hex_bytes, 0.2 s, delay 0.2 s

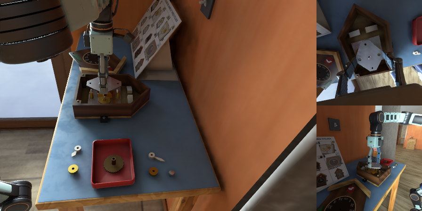R -128 446 607, 0 100 0, 15 0 -99, 92. Camera 540, 9 66 75, 99 -13 0

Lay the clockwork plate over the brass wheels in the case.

80180188D800800800682
